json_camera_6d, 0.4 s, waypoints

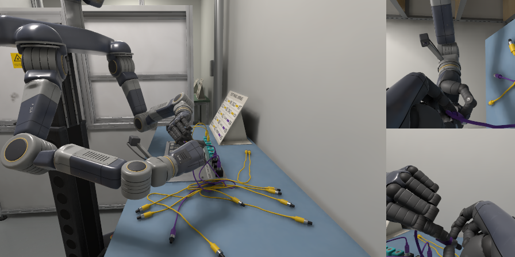R 7 85 669, 26 25 93, 79 -61 -6, 1, tips 18 35 107, 19 58 107, 6 45 63, -10 44 56, -22 42 50. L -10 60 669, 52 74 -43, 61 3 79, 0, tips 14 -37 124, 16 -58 125, 7 -44 72, -10 -40 63, -21 -39 57. Base. Camera 405, -1 -96 -26
{"right": {"position": [0.007, 0.085, 0.669], "rotation": [-0.559, -0.751, 0.352, 0.788, -0.613, -0.057], "gripper": 0.001, "thumb": [0.018, 0.035, 0.107], "index": [0.019, 0.058, 0.107], "middle": [0.006, 0.045, 0.063], "ring": [-0.010, 0.044, 0.056], "little": [-0.022, 0.042, 0.050]}, "left": {"position": [-0.010, 0.060, 0.669], "rotation": [-0.599, 0.675, 0.431, 0.609, 0.034, 0.793], "gripper": 0.000, "thumb": [0.014, -0.037, 0.124], "index": [0.016, -0.058, 0.125], "middle": [0.007, -0.044, 0.072], "ring": [-0.010, -0.040, 0.063], "little": [-0.021, -0.039, 0.057]}, "base": [0.000, 0.000, 0.000]}

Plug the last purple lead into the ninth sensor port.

{"right": {"position": [0.007, 0.085, 0.669], "rotation": [-0.558, -0.751, 0.352, 0.788, -0.613, -0.056], "gripper": 0.000, "thumb": [0.019, 0.037, 0.106], "index": [0.019, 0.056, 0.106], "middle": [0.006, 0.044, 0.064], "ring": [-0.010, 0.044, 0.055], "little": [-0.021, 0.041, 0.051]}, "left": {"position": [-0.010, 0.059, 0.669], "rotation": [-0.599, 0.675, 0.431, 0.609, 0.034, 0.793], "gripper": 0.000, "thumb": [0.017, -0.049, 0.120], "index": [0.018, -0.046, 0.121], "middle": [0.007, -0.044, 0.067], "ring": [-0.010, -0.040, 0.059], "little": [-0.021, -0.039, 0.053]}, "base": [0.000, 0.000, 0.000]}
